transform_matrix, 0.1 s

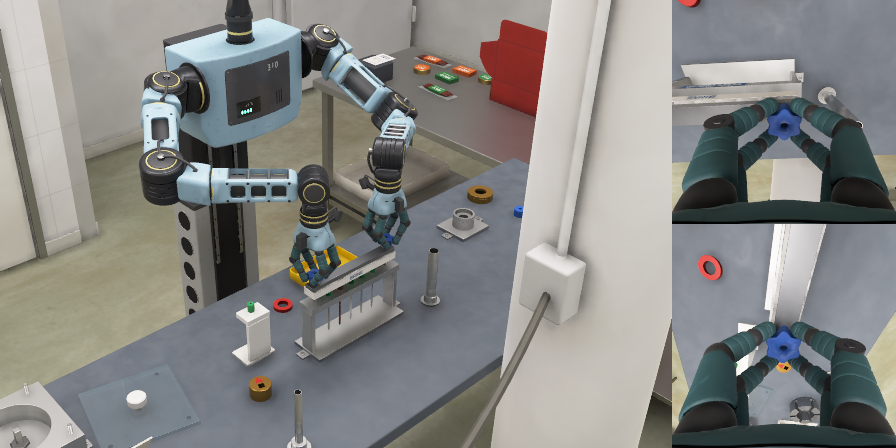R 509 -180 208, 0 0 -100, 99 17 0, 14, tips 19 -15 131, 19 15 131, -19 12 130, -19 -13 131. L 514 36 209, 0 0 -100, 9 100 0, 11, tips 19 14 131, 19 -13 130, -19 -14 131, -19 15 130. Base. Camera 1634 -1195 1269, -61 59 -52, 69 72 0
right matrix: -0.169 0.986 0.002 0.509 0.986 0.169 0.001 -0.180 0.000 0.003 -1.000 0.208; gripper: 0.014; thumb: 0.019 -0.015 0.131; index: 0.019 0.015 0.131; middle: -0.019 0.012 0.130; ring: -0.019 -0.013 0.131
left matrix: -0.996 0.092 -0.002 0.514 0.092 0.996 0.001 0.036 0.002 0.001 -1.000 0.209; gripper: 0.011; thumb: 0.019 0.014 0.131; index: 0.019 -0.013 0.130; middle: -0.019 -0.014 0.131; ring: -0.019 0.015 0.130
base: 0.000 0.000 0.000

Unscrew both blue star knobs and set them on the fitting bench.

right matrix: -0.343 0.939 0.002 0.509 0.939 0.343 0.003 -0.180 0.002 0.003 -1.000 0.211; gripper: 0.000; thumb: 0.019 -0.010 0.129; index: 0.020 0.002 0.126; middle: -0.018 0.002 0.126; ring: -0.018 0.000 0.126
left matrix: -0.997 -0.080 -0.003 0.515 -0.080 0.997 0.001 0.036 0.003 0.002 -1.000 0.211; gripper: 0.000; thumb: 0.019 0.007 0.128; index: 0.019 -0.002 0.126; middle: -0.019 -0.002 0.126; ring: -0.019 0.004 0.126
